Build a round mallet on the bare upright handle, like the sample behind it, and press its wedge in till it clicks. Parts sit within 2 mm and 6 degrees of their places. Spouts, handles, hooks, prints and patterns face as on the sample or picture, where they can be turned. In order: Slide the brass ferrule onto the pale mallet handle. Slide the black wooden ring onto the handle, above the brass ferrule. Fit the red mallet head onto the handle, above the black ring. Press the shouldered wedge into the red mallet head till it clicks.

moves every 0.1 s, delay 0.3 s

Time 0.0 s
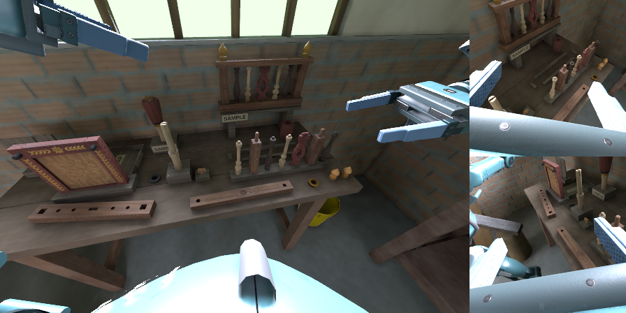C542 R559537317404528509510504599110e619574259 L458508325556542571573514434110e379543284

hold
B501499505
B502496516
B505492532
B507489547
B509486559
B511484567
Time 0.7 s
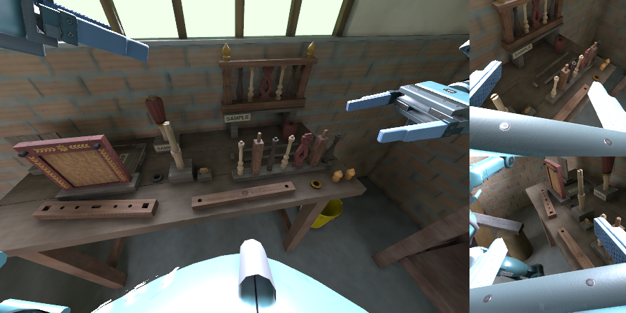C542 R559537317404528509510504599110e619574257 L458508325556542571573514434110e380543285

B512483571
B511483570
B510485564
B508487555
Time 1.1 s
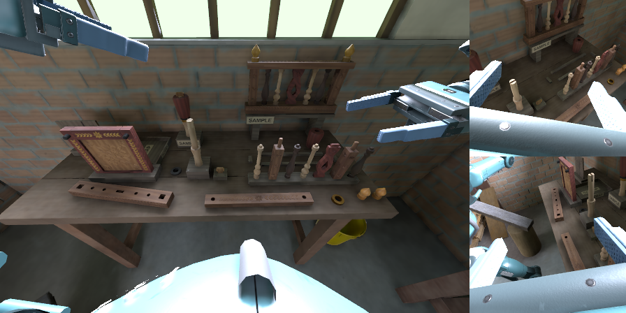C542 R559537317404528509510504599110e619574259 L458508325556542571573514434110e379543284

B507490544
B504493529
B502497513
hold
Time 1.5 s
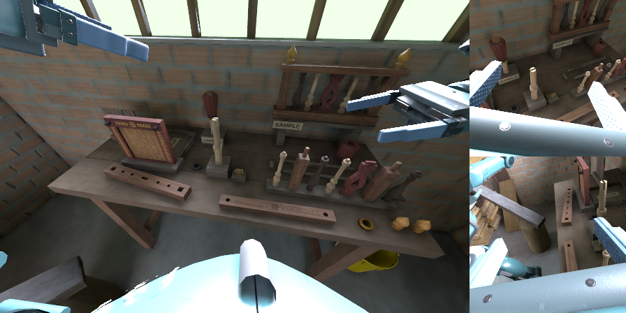C542 R559537317404528508510504599110e619574259 L458508325556542571573514434110e379543284

hold
hold
hold
R506509499499505499500
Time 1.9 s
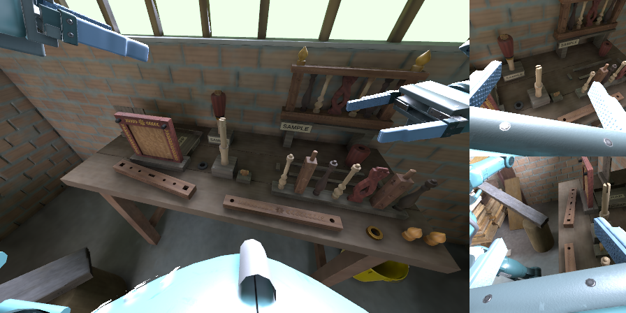C542 R559537317404528509510504599110e619574259 L458508325556542571573514434110e379543284

R512519499498510498460
R517527498497513497460
R520532498496516496460
R521535498495517495461
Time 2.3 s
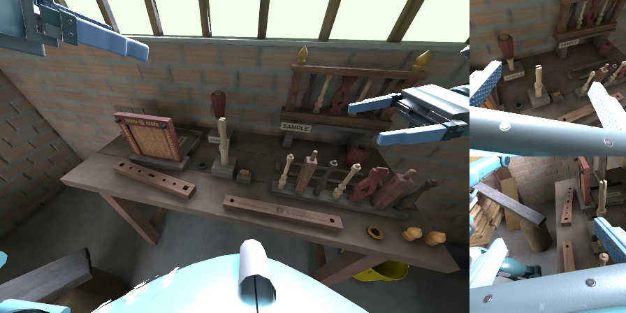C542 R561540317405529513515505599110e620574257 L458508325556542571573514434110e379543284

R522535498495517495500
R522535498496517496500
R522535497496517496500
R523534496496517495500
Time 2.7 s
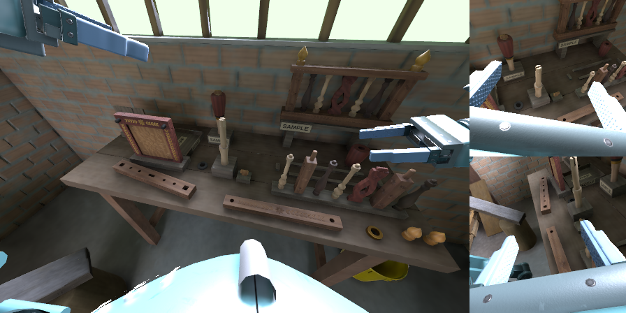C542 R569554316413536533538509592074e623577240 L458508325556542571573514434110e379543284

R523533495495517495500
R522533494495518496500
R522532493496518496500
R522531491496517495500
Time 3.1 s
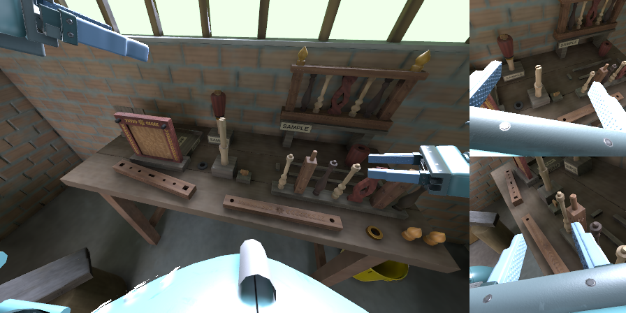C542 R581570314428545553563511577058e619584221 L458508325556542571573514434110e379543284

R522530490495517495500
R522530489495517496500
R522529487496517496500
R522528486496517496500
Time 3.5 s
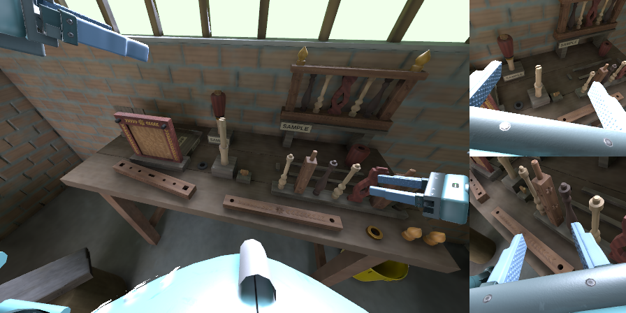C542 R589582311445552565580510560058e614589211 L458508325556542571573514434110e379543284

R522528485495518496500
R522528485496518495500
R522528485496517495500
R522530487496517496500
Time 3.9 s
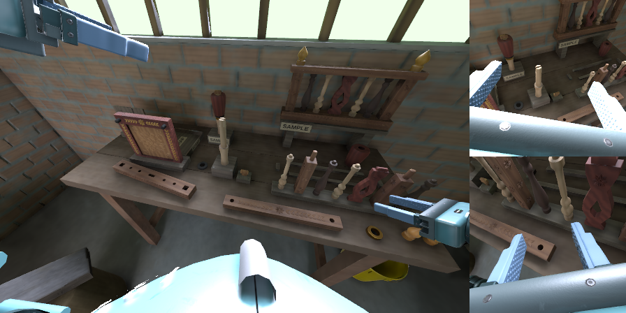C542 R600596304469560574594508533058e603593197 L458508325556542571573514434110e379543284

R520533491496516496500
R515535499496513497500
R511533507497509498500
R506526510
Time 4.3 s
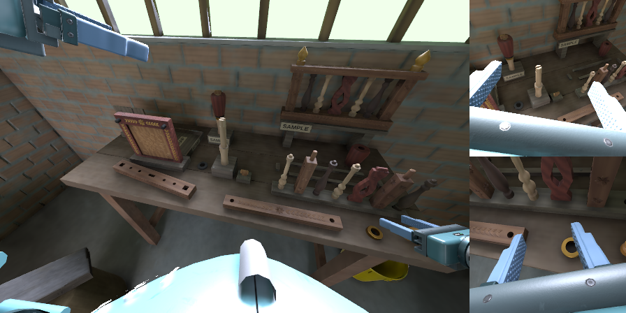C542 R609609299492566575600502509058e593596189 L458508325556542571573514434110e379543284

R502517509
R500508506
hold
hold
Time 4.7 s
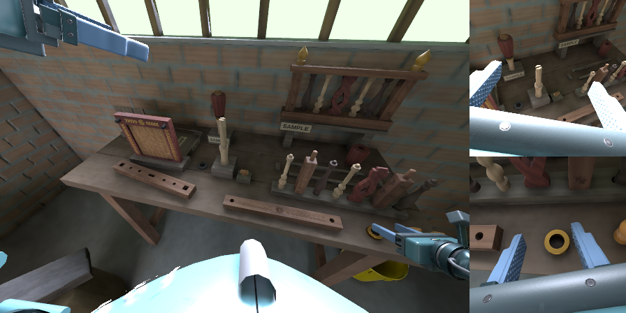C542 R612620302499568574600501501058e590599192 L458508325556542571573514434110e379543284

hold
R503509499500501500500
R505519499
R504522501500501500500
R502519503
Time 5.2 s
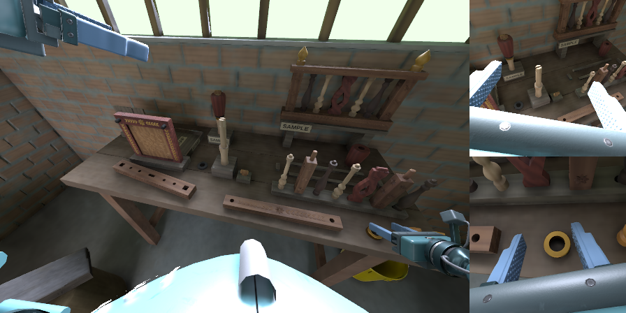C542 R612621303499568574600501501058e589600193 L458508325556542571573514434110e379543284

R501514504
R501509503
R500505501
hold
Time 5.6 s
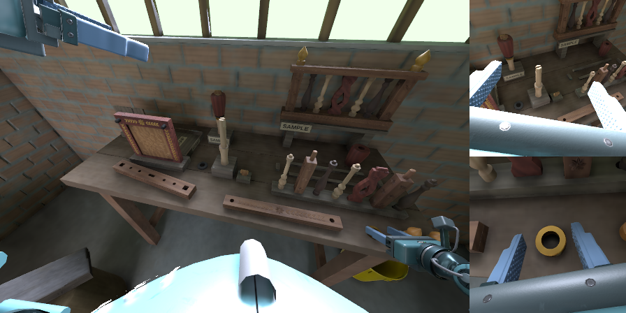C542 R613630303500568574600501499058e587601193 L458508325556542571573514434110e379543284

R500500500
hold
hold
hold
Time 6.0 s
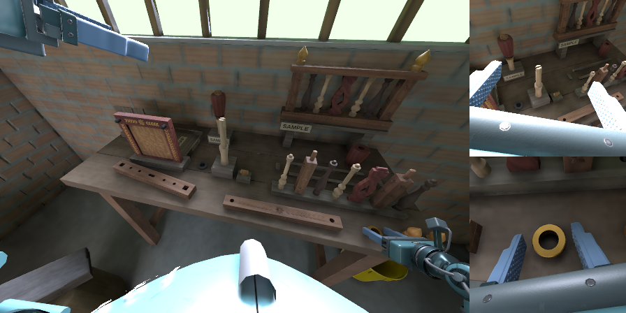C542 R613632304500568574600501499058e587602194 L458508325556542571573514434110e379543284

hold
R500500500500500499460
R500501500500499499460
R499501500500499500460
R500500500500500500460
R500500500500500500490
R500500500500500500490
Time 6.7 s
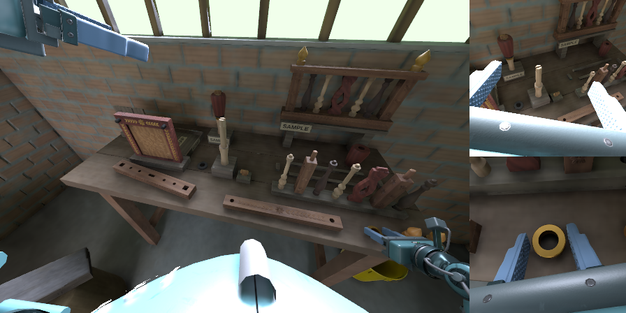C542 R613632304500568574600500500042e587602194 L458508325556542571573514434110e379543284

R500500500500500500490
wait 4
R500488500
R499475500
R496460502e510497505
R492451505500498500500e515497510
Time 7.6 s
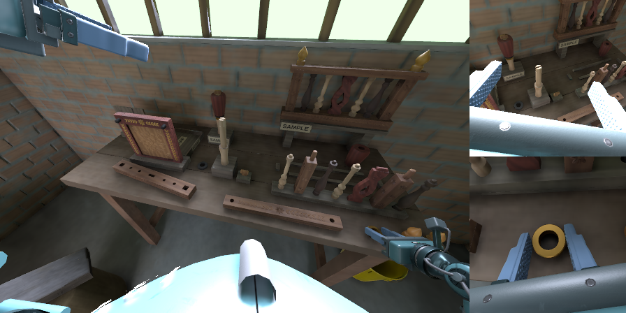C542 R613632304500568573600500500041e588601194 L458508325556542571573514434110e379543284

R481451511500496500500e521497517
R470456518500494500500
R464460521500492500500
R462461522501491500500
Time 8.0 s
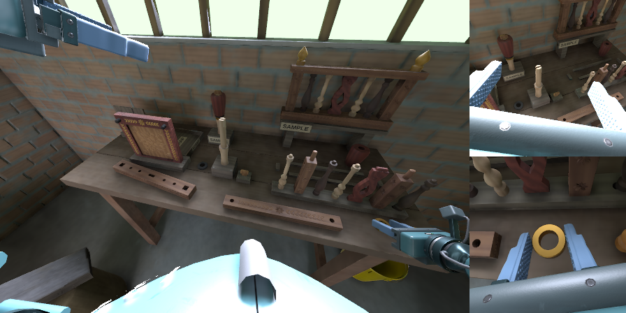C542 R612617305500568573600500501041e592600196 L458508325556542571573514434110e379544284

R461463523501491501500
R461463523500491501500
R461463523500492500500
R461463522500492500500e518485556
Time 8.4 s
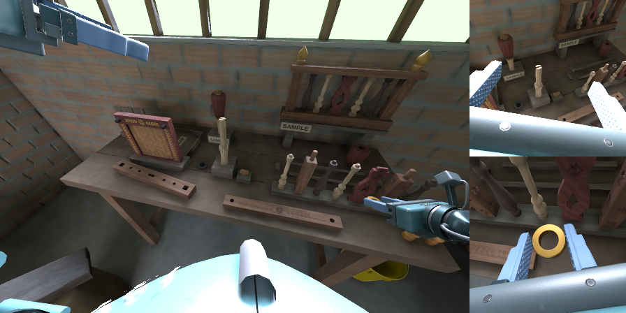C542 R597599313492568573599499511041e603599208 L458508325556542571573514434110e379543284

R460463522500491500500e512485559
R459465523500491501500e505484561
R458468523501491501500e496485561
R455471524501490501500e486487560
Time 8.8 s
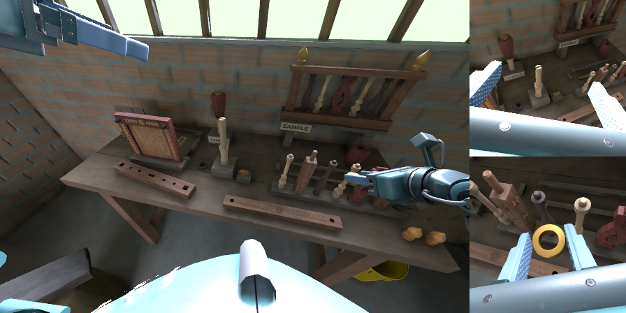C542 R579581324482568571597500525041e614591237 L458508325556542571573514434110e379543284

R452474525501489501500e479488558
R451478525501489500500e474488553
R450483525501489500500e471490547
R449487524500489501500e468491541
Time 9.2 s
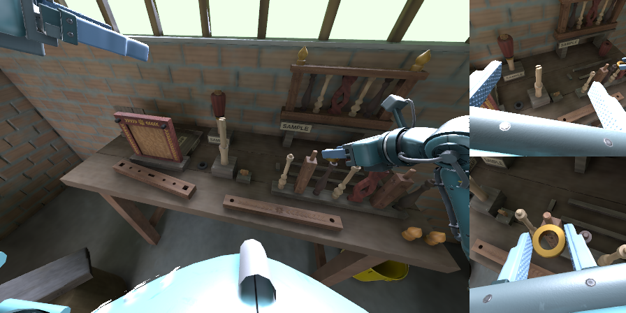C542 R560568334472568568592500538041e609585263 L458508325556542571573514434110e379543284

R448492524500489501500
R447496524501489501500
R447498524501489501500
R447499524501489501500
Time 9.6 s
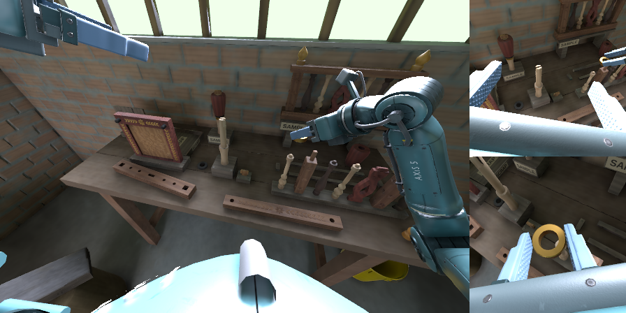C542 R538562345461568562585500553041e596580281 L458508325556542571573514434110e379543284

R448500525501489500500e463492522
R450501525500490500500
R456503524500493501500
R465506522501496501500
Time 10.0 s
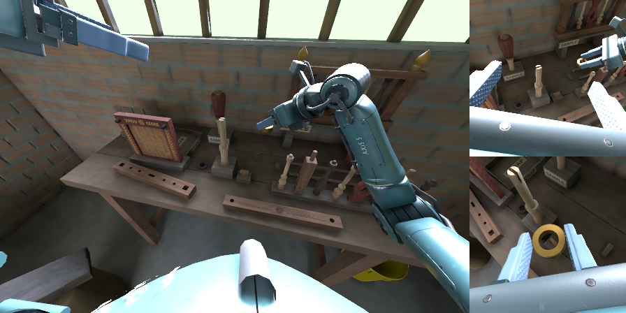C542 R518561354453568556577500564041e585577290 L458508325556542571573514434110e379543284

R475507518501498501500
R484505514
R493503508
hold
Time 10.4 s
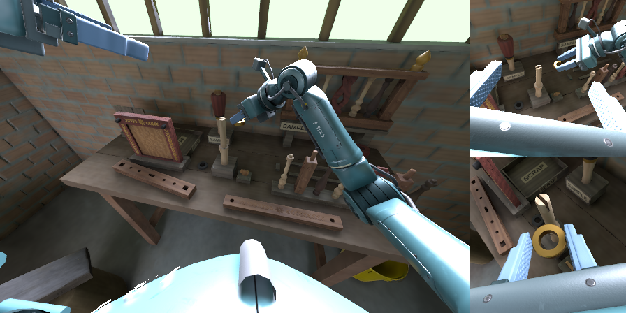C542 R499563364447568550569500572041e572573297 L458508325556542571573514434110e379543284

hold
hold
hold
R495499505
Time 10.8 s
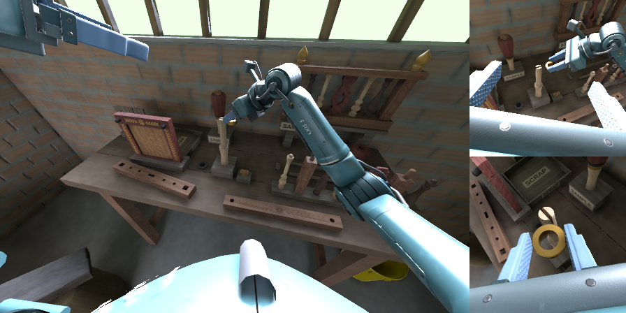C542 R495564367446568550569500573041e568572298 L458508325556542571573514434110e379543284

R490498511
R485497515
R484497515
R486498512
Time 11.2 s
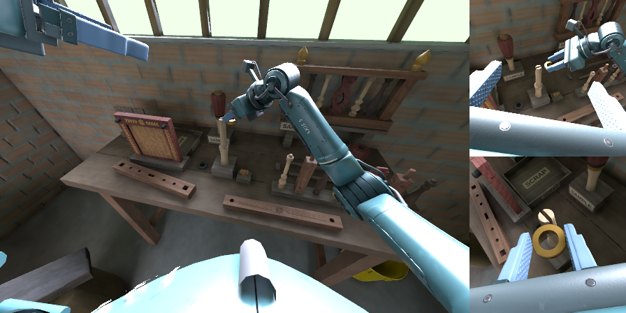C542 R493564370446568550568500573041e566570299 L458508325556542571573514434110e379543284

R491501508
R496503504
R498504501
R499505500
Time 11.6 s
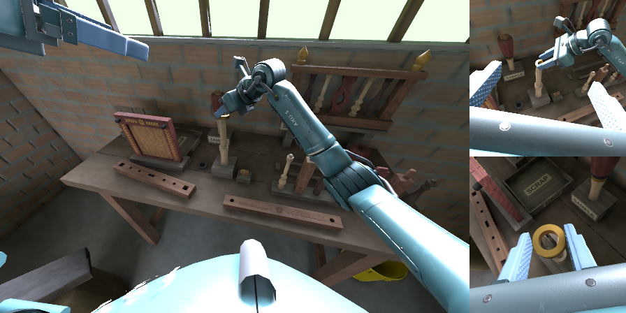C542 R488564374446568550569500573041e561567301 L458508325556542571573514434110e379543284

R500505500
R500505500
R500505500
R500503500
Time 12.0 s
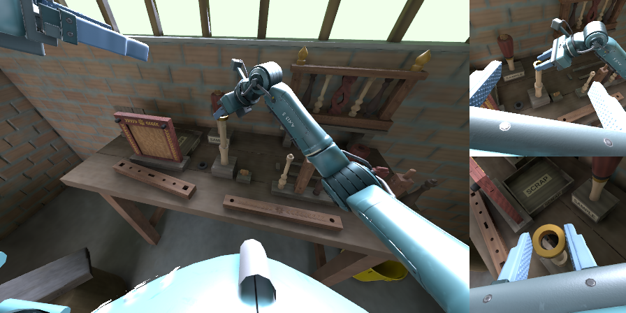C542 R487566375446568550569500573041e560567301 L458508325556542571573514434110e379543284

hold
hold
R500509500
R500520500e500513494
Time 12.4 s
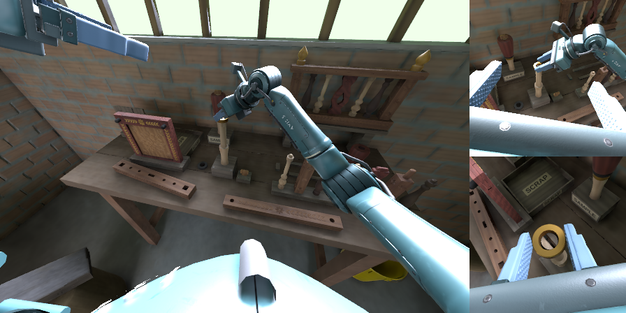C542 R487567375446568550569500573041e560568300 L458508325556542571573514434110e379543284

R500530500e500519491
R500533500
R501536500
R501536500
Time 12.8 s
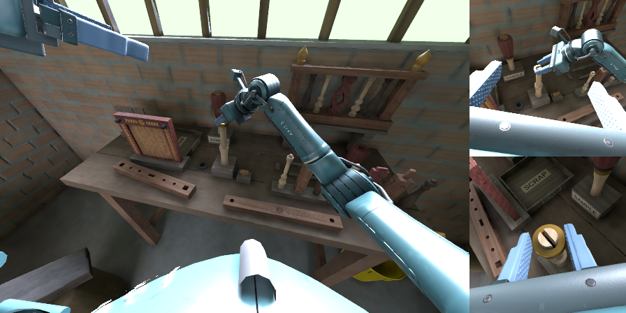C542 R487573375446568550569500573041e560571299 L458508325556542571573514434110e379544284

R500533500
R500527500
R500518500
R500512500
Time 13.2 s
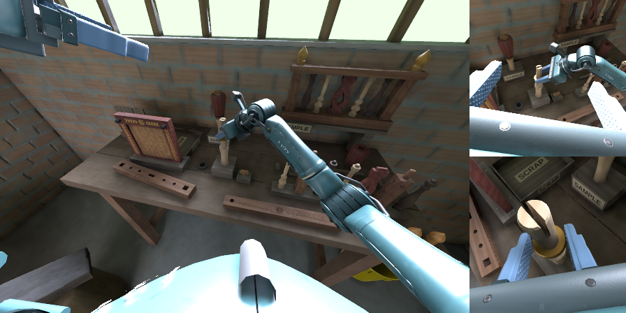C542 R487588375446568550569500573041e561579295 L458508325556542571573514434110e379543284

R500507500
R500504500500500500517
hold
hold
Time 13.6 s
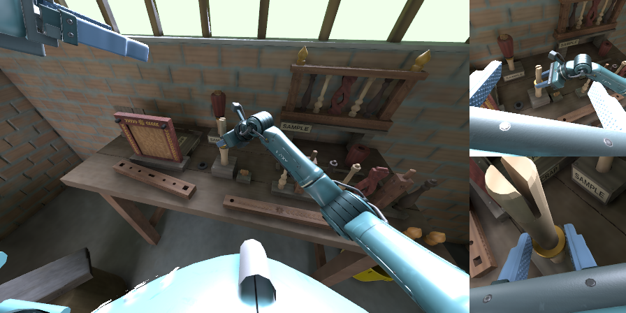C542 R487596375446568550569500573041e562582293 L458508325556542571573514434110e379543284

R500500500
hold
hold
hold
